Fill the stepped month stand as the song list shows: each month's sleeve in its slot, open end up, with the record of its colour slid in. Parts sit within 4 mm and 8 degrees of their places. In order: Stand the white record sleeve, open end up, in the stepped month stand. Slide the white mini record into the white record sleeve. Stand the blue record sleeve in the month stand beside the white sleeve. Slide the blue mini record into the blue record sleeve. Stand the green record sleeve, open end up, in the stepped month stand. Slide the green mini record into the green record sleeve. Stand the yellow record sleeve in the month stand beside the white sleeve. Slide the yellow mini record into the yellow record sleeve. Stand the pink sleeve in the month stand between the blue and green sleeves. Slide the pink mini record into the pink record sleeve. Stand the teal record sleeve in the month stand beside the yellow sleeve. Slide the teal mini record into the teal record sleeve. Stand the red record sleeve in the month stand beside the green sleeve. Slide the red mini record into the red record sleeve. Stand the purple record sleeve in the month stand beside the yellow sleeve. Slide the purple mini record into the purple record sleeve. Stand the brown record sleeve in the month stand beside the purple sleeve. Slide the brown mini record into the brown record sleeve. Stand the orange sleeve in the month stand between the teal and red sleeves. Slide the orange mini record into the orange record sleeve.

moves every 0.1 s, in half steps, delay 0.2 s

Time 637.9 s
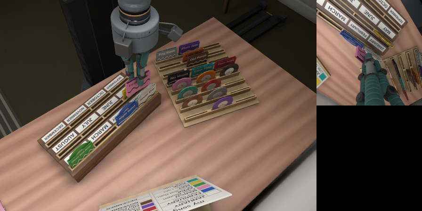C557 R485643360497600496436501577013e484528407

R433496418497492501500
R437512425497492501500
R444532434497490501500
R467560461496490501500
R490580486496492501500
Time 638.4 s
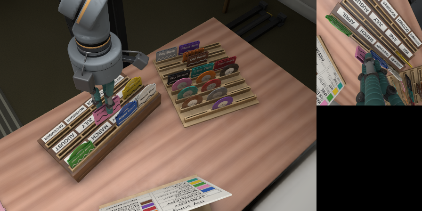C557 R467644339496600496430500571013e471537393

R503568499497494501500
R504542501497494501500
R501518503
R501506503
R502500501
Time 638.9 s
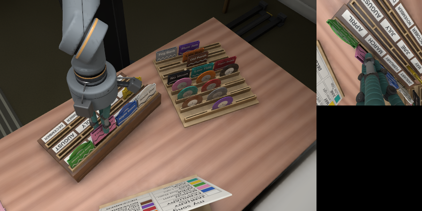C557 R465660335495600494425500566013e469548385

hold
hold
R500506500
R502512501
R502512501
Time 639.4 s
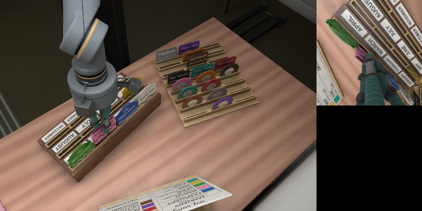C557 R465660336495600493425501566013e469548385

R501510503
R501510503500502500500
R502514501503502499500
R501512498506500496500
R499512497506500494500
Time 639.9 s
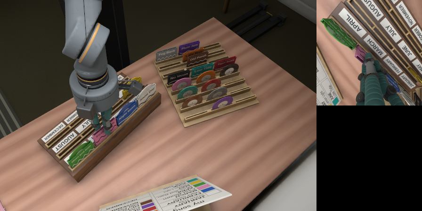C557 R465663336495600494425501567013e469549385

R499512497506500494500
R499510497504500495500
hold
hold
hold
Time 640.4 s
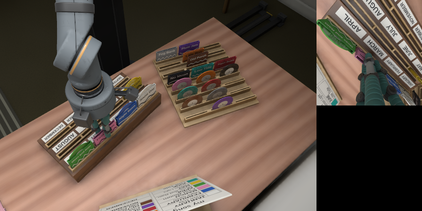C557 R465666335500600499425500567013e466554381

hold
R500502500500500500512
hold
hold
hold
hold
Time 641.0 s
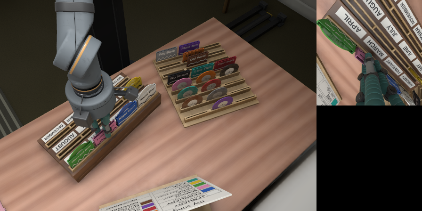C557 R465666336500600499425501566017e466554381

hold
R500492500
R500478500
R505456504500502500500
R512434513500506500500
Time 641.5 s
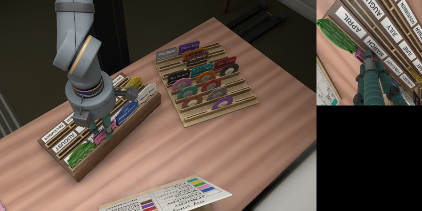C557 R465665335500600499425501567025e466553382

R530428529502510501500
R550440545502514501500
R567462557502516501500
R573484565502516501500
R576500569502516501500
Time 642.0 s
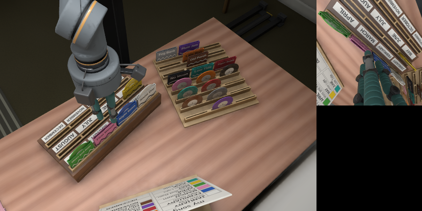C557 R471650341500600499430501572025e470541390

R574510566502516501500
R574514566502516501500
R574514566500516500500
R574514566500516500500
R574516568502514501500
